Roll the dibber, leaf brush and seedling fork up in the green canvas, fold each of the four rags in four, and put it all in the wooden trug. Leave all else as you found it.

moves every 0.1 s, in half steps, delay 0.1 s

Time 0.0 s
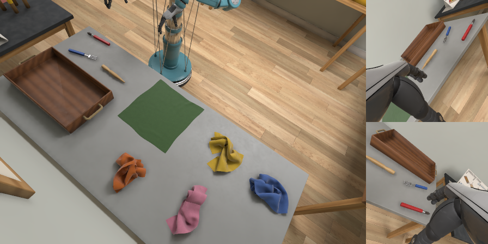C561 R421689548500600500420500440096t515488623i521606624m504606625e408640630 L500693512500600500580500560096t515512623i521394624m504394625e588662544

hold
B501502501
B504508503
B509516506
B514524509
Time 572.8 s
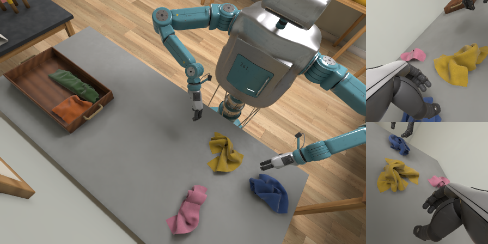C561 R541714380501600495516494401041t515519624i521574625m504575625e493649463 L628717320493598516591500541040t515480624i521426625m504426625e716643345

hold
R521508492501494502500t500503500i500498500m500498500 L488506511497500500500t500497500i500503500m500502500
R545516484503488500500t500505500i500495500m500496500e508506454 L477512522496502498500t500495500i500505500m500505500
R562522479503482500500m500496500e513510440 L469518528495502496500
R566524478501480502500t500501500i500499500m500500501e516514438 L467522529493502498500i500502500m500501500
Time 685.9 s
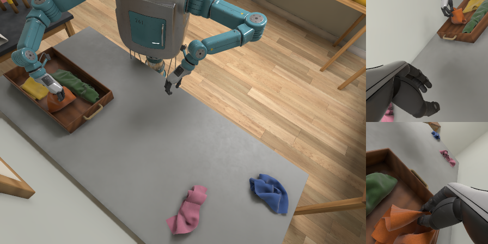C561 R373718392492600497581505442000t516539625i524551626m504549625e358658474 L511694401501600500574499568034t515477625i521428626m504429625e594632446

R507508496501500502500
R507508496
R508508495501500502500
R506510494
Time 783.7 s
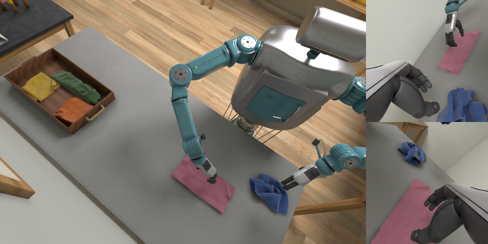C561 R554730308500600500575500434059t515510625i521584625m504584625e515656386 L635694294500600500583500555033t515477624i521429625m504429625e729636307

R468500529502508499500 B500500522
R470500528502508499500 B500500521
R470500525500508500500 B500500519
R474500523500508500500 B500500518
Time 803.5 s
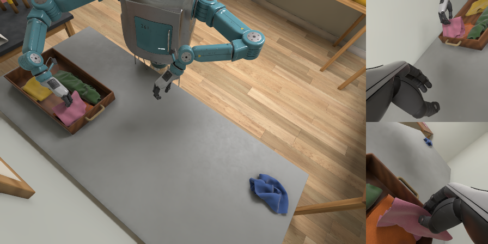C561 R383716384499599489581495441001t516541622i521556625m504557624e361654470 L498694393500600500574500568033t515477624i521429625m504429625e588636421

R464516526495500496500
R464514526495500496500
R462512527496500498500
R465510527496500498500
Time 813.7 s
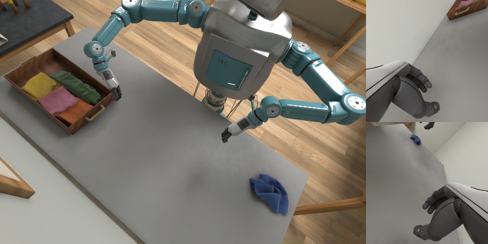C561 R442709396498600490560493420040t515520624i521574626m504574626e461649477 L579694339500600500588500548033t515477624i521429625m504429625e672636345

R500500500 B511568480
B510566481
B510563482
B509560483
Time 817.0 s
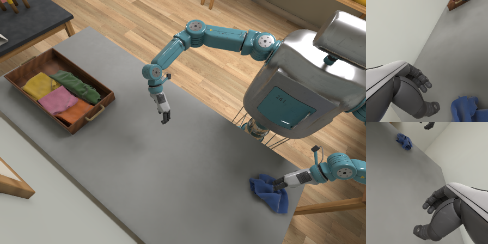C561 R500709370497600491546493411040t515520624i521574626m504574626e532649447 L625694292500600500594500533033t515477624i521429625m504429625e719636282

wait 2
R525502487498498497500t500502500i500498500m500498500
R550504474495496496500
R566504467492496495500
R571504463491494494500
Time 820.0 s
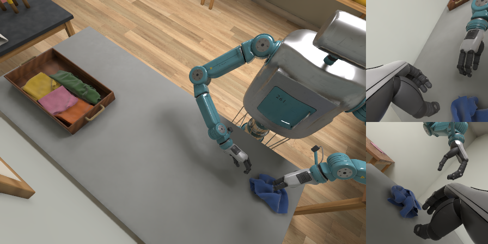C561 R602729316539582457554442439036t515522624i521572626m504572625e544685414 L625694292500600500594500533033t515477624i521429625m504429625e719635282

R529516482495498496500
R525514487
R514508492499500498500
R505504497
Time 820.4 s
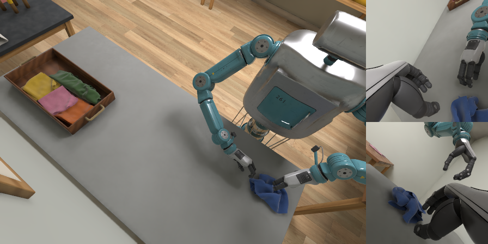C561 R608733312542579455554439442036t515522624i521572626m504572625e549691410 L625694292500600500594500533033t515477624i521429625m504429625e719636282

hold
hold
R502502492498496501500
R505502481498492501500
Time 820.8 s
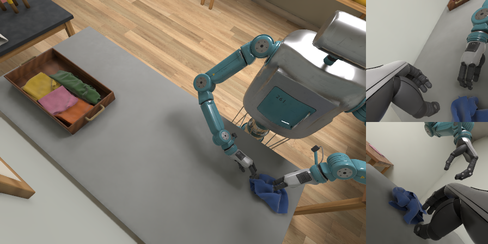C561 R609733312542579455553439442036t515522624i521572626m504572625e550691410 L625694292500600500594500533033t515477624i521429625m504429625e719636282

R506502475500488500500
R506502471500486500500
R508504471500486500500
R514504473500486500500
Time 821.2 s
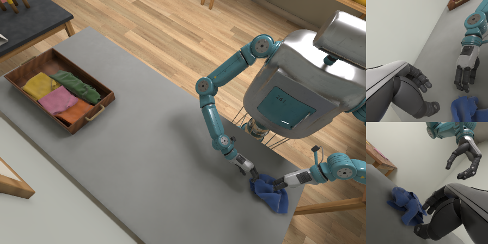C561 R610734307545579458558438446036t515522624i521572626m504572625e553693404 L625694292500600500594500533033t515477624i521429625m504429625e719636282

R516502476500488500500
R518502480500492500500
R520502483
R521502485
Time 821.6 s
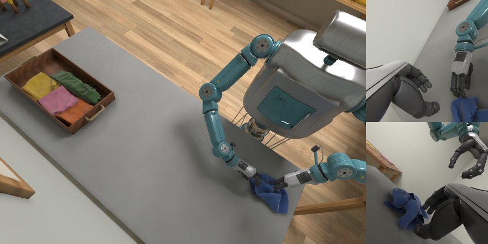C561 R613734302549579462562438452036t515522624i521572626m504572625e558693396 L625694292500600500594500533033t515477624i521429625m504429625e719636282

R518502487
R516502488500498500500
R514500489
R511500491
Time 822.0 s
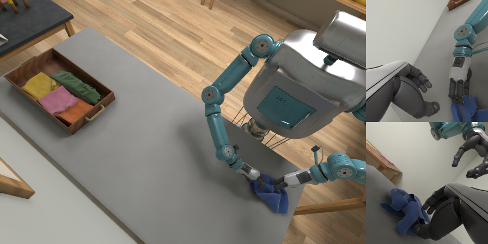C561 R617735299549579462562438452036t515522624i521572626m504572625e561694393 L625694292500600500594500533033t515477624i521429625m504429625e719636282

R507500496
hold
hold
hold
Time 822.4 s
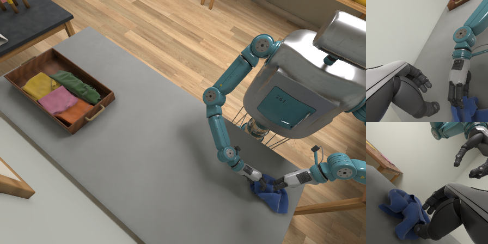C561 R619735298549579462563438452036t515522624i521572626m504572625e562694392 L625694292500600500594500533033t515477624i521429625m504429625e719636282

R501500497t500505500i500494500m500495500
R502500496
Rt500505500i500494500m500494500
R502500499t500505500i500496500m500496500
Rt500504499i500496499m500498499
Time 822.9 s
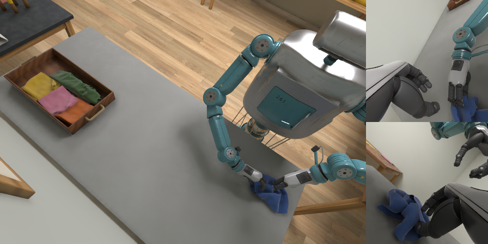C561 R619735298549579462563438452025t515526624i521566626m504567626e562694391 L625694292500600500594500533033t515477624i521429625m504429625e719636282

Rt500501500i500498500m500498500
Rt500503499i500497499
Rt501507498i500495498m500497499
Rt501513496i500491497m500495498
Rt501513496i500492498
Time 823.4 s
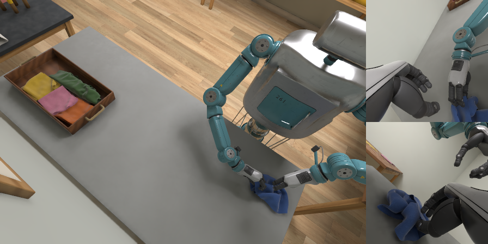C561 R619735298549579462563438452014t516533623i521560624m504563625e562694391 L625694292500600500594500533033t515477624i521429625m504429625e719636282

hold
Ri500497500m500498500
Rt500504499i500496499m500498500
Rm500498500
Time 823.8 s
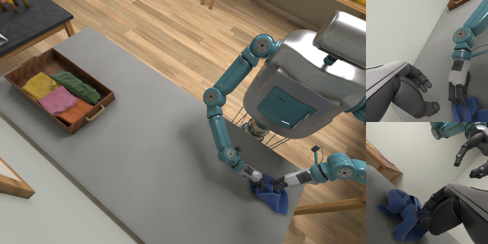C561 R619735298549579462563438452001t516541621i521556623m504559624e562694391 L625694292500600500594500533033t515477624i521429625m504429625e719636282

Rt500506499i499495499m500497500
hold
Ri499494498
Rt501507498i500493498m500498500
Rm500498499
Rt501508497i500492497
Rm500498499
Ri499492497
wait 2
R498494501501500502500
R495488503502500503500
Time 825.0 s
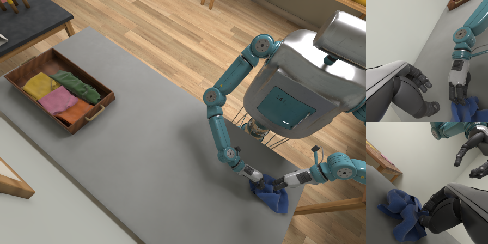C561 R619735298549579462563438452000t515541622i521556624m504554623e562694391 L625694292500600500594500533033t515477624i521429625m504429625e719636282

R492482502502500503500e477480497
R491482505502500503500
R488478507502500503500
R486474508505502504500
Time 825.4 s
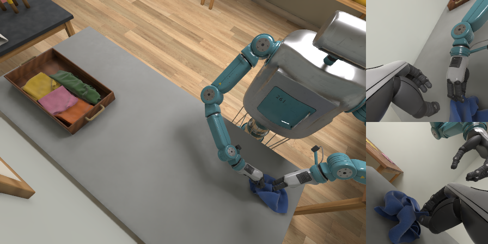C561 R618731299547581464564441451000t515541622i521556624m504554623e558690391 L625694292500600500594500533033t515477624i521429625m504429625e719636282

R482470509506504506500
R478466511507506507500
R473462514508508509500
R470458516508510509500
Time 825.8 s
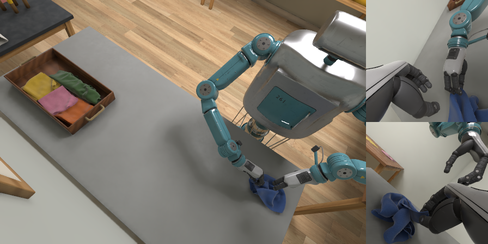C561 R614725301542584466565446447000t515541622i521556624m504554623e551684392 L625694292500600500594500533033t515477624i521429625m504429625e719636282

R467456518508508509500e450420502
R462454518511508510500e454412502
R460454520511510510500e460410503
R462456518511510510500e466410506
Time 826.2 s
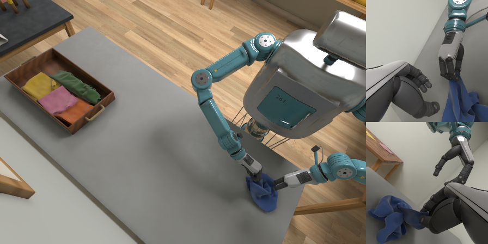C561 R606716304533589469565454439000t515541622i521556624m504554623e541668393 L625694292500600500594500533033t515477624i521429625m504429625e719636282

R463458520510512508500e473406505
R462458518510514508500
R463460520511514507500
R460460520511514507500
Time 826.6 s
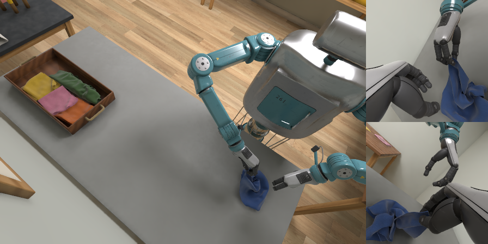C561 R598707309525593472561462430000t515541622i521556624m504554623e535648394 L625694292500600500594500533033t515477624i521429625m504429625e719636282

R460462520511512507500
R462464518510512508500
R467468518509512506500e497448523
R468468517509512506500e495472526
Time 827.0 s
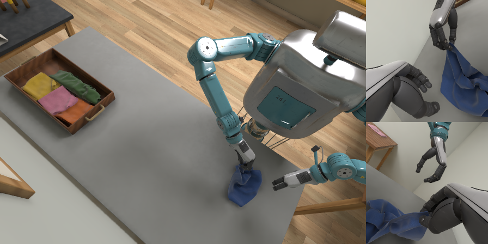C561 R589699313517596476556471423000t515542622i521555624m504554623e534631397 L625694292500600500594500533033t515477624i521429625m504429625e719636282

R468472517509510506500e491490531
R469474514508510505500e493490527
R472476512508508505500e496486521
R477478512505508504500e498484520
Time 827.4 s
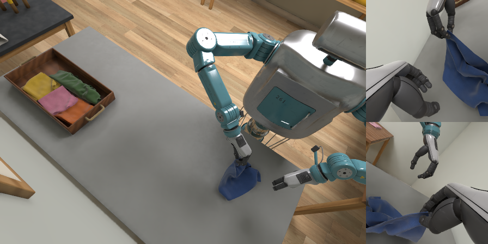C561 R582694316512597481551477417000t515542622i521555624m504554623e532627403 L625694292500600500594500533033t515477624i521429625m504429625e719636281

R486488508
R495496503501502502500
hold
hold
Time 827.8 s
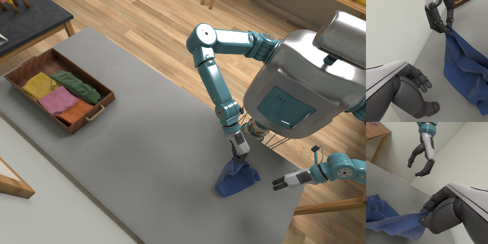C561 R580691318510598482549479415000t515542622i521555624m504554623e532625406 L625694292500600500594500533033t515477624i521429625m504429625e719636282

hold
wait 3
R498502501
R491504508
R482506516
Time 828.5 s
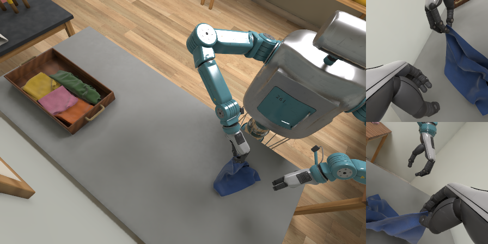C561 R580692318510598482549480415000t515542622i521555624m504554623e532625406 L625694292500600500594500533033t515477624i521429625m504429625e719636282

R474508523
R472512524
R471514525
R469514526
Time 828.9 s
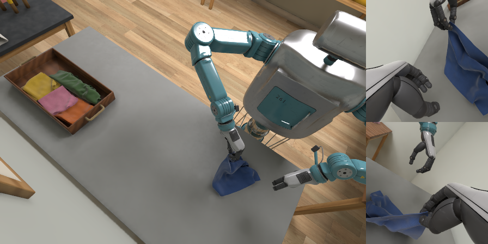C561 R575693322510598482549479415000t515542622i521555624m504554623e530627412 L625694292500600500594500533033t515477624i521429625m504429625e719636282

R467514530
R466518533
R464520534
R463520535502500499500
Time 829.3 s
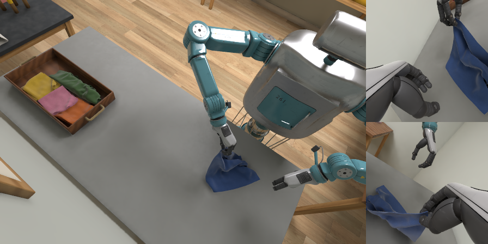C561 R568697328510598482549479415000t515541622i521555624m504554623e528632420 L625694292500600500594500533033t515477624i521429625m504429625e719636282

R461522536
R459524537e501518539
R460526538
R460528538
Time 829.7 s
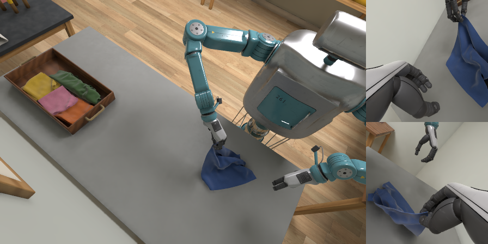C561 R560701335510598482549480415000t515542622i521555624m504554623e528637429 L625694292500600500594500533033t515477624i521429625m504429625e719636282

R461532540
R462534542
R464534541
R465534538
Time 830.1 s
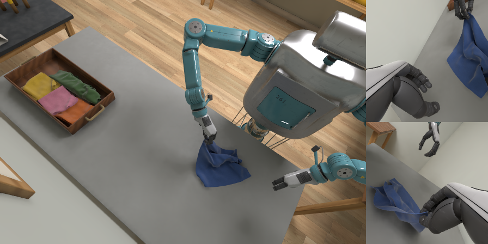C561 R552708343510598482549479415000t515542622i521555624m504554623e529641438 L625694292500600500594500533033t515477624i521429625m504429625e719636281

R466532537
R466530537
R467528534
R469526530
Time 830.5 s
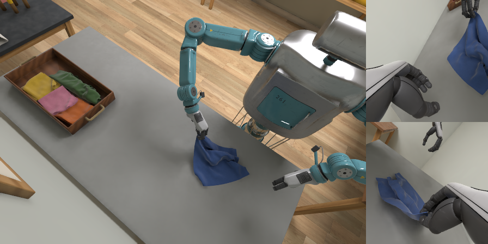C561 R545714351510598482549480415000t515542622i521555624m504554623e530645444 L625694292500600500594500533033t515477624i521429625m504429625e719636281

R473524528
R474522527
R475520525
R477520524
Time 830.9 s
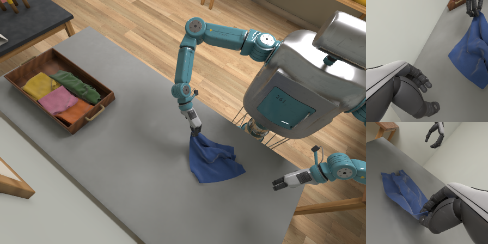C561 R539719357510598482549480415000t515542622i521555624m504554623e531647448 L625694292500600500594500533033t515477624i521429625m504429625e719636281

R479516520
R481514519
R483514518
R485512514
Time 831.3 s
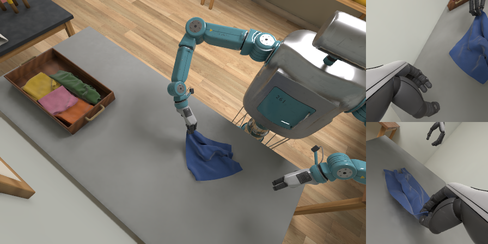C561 R535723362510598482549480415000t515542622i521555624m504554623e532648449 L625694292500600500594500533033t515477624i521429625m504429625e719636281

R491506508
Re499494498
hold
R500500500
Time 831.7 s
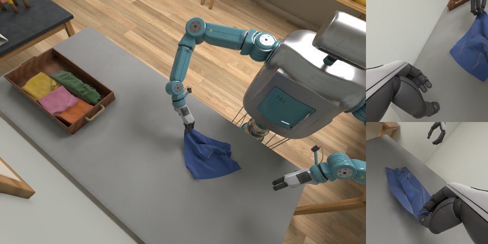C561 R533724364510598482549480415000t515542622i521555624m504554623e532648450 L625694292500600500594500533033t515477624i521429625m504429625e719636281

hold
hold
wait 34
R502504499 L486512520t500502500i500498500m500498500
R502506499 L473522540t500504500i500497500m500497500
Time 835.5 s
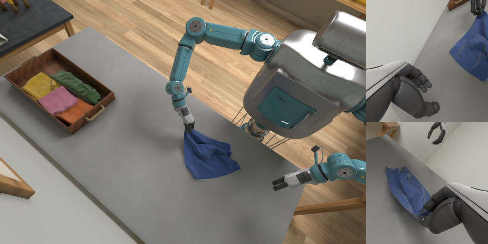C561 R533724364510598482549480415000t515542622i521555624m504554623e532647449 L625694292500600500594500533033t515477624i521429625m504429625e719636282

R502508499500502500500 L463530555t500503500
R502508499 L460534562499500503500
R503510501500502500500 L457538568
R502510499 L454542570499502503500e418532501
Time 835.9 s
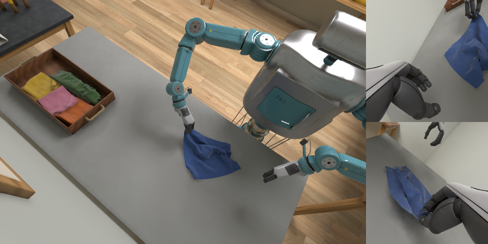C561 R533726363510598482548480415000t515542622i521555624m504554623e532648449 L618700302499600500594501533039t515480624i521426625m504426625e708640280

R502510499499502498500 L452544574e413534507
R503512498 L452546574499502503500e412544514
R503512498498504501500 L453548576e414548520
R502510499t502508497 L453548573499500503500e415548526
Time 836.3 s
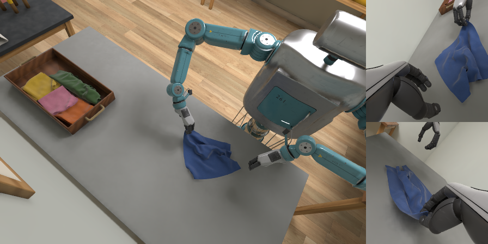C561 R533728363510598482547479414000t515542622i521555624m504554623e532648448 L608709317498600499595502532039t515480624i521426625m504426625e690647281

R502510499500504500500 L454546570e421546532
R502510499 L457546568e429546537
R503510498500502500500 L460544564e435544540
R503510498500504500500 L462542561e441542541
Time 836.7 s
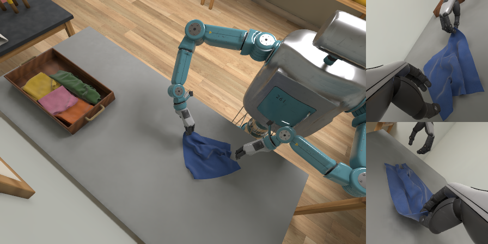C561 R534730363510598481545479413000t515542622i521555624m504554623e532649448 L599719332497600499595503532039t515480624i521426625m504426625e673657287

R503508498500504500500 L465540554e450538540
R502506499 L469538549e457532540
R502506499500502500500 L472534543
R502506499500504500500 L475530539
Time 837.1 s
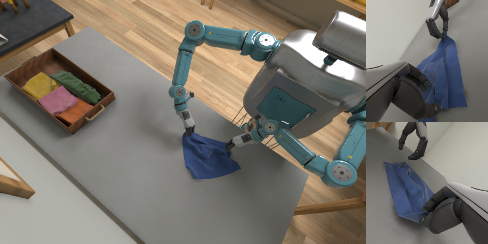C561 R534732362509598481543479412000t515542622i521555624m504554623e532650448 L591728343497600499595503532039t515480624i521426625m504426625e662665296

R502506499 L480528533
R502504499500502500500 L483522527
R502502499 L491514515
hold
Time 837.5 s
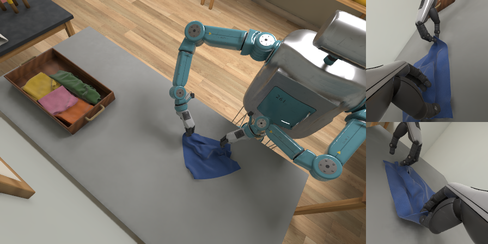C561 R535733362509598481541479411000t515542622i521555624m504554623e532650447 L587733350497600499595503532039t515480624i521426625m504426625e656670302

hold
hold
hold
hold
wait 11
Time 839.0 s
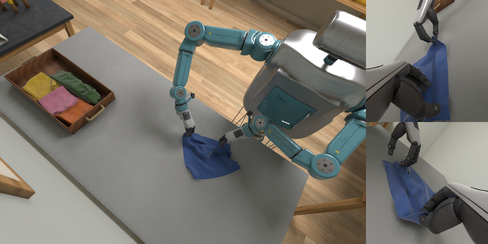C561 R535733362509598481541479411000t515542622i521555624m504554623e532650447 L586734351497600499595503532039t515480624i521426625m504426625e656671303

hold
hold
hold
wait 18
L499504503500508500500
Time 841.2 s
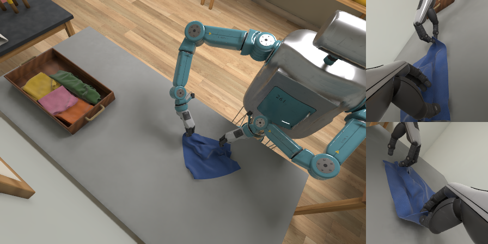C561 R535733362509598481541479411000t515542622i521555624m504554623e532650447 L586734351497600499595503532039t515480624i521426625m504426625e656671303

L499510503500518500500
L499514503500524500500
L500516504500528500500e505490490
L502518503500530500500e504488488
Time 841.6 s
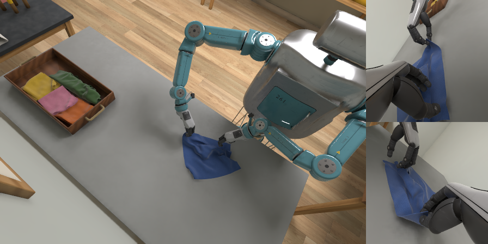C561 R535733362509598481541479411000t515542622i521555624m504554623e532650447 L586736352497600499598503520039t515480624i521426625m504426625e657670302

L501520502501530502500e505488490
L500520500501520502500e506496494
L500518500500510500500e503504501
L500516500
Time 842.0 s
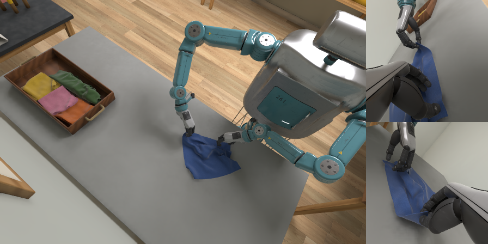C561 R535733362509598481541479411000t515542622i521555624m504554623e532650448 L586740352496600500600504502039t515480624i521426625m504426625e658668300

L498512501500502500500
L500508500
hold
L500500500
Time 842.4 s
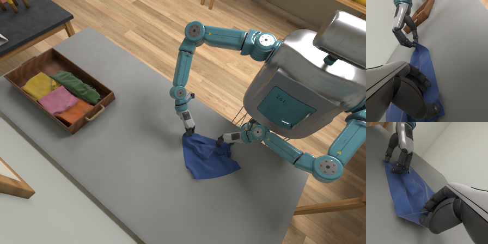C561 R535733362509598481541479411000t515542622i521555624m504554623e532650447 L586742352496600500600504501039t515480624i521426625m504426625e658669301

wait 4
L500502500
L500504500
L500508500
L500508500
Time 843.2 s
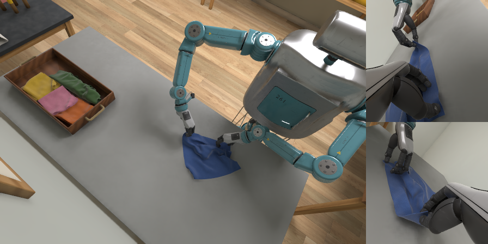C561 R535733362509598481541479411000t515542622i521555624m504554623e532650448 L586743352496600500600504501039t515480624i521426625m504426625e658670301

L500508500
L500510500
Lt501499500
L501508497t501493500i500504500m500502500
Lt502487498i500508499m500504499
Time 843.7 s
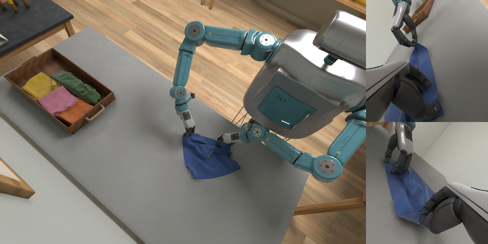C561 R535733362509598481541479411000t515542622i521555624m504554623e532650447 L586743352497600500600503501040t514481624i521426625m504426625e658670301

Lt502484497i500509498m500505498
L499506498t502485497i500508498m500506499
Lt501490498i500506499m500505499
L500504500m500504500
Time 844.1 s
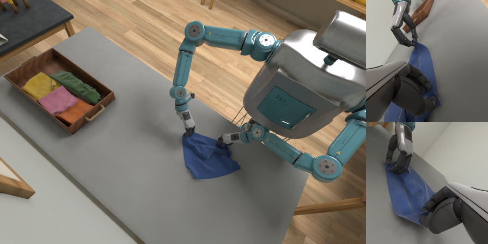C561 R535733362509598481541479411000t515542622i521555624m504554623e532650447 L586744352497600500600503501017t516465621i521436623m504432624e658670301

L500506500t500496500i500504500m500503500
Lt500500501i500501500
L503508501t499503502i500500501
Lt499505502i500499501m500501501
Lt499506502i500498501
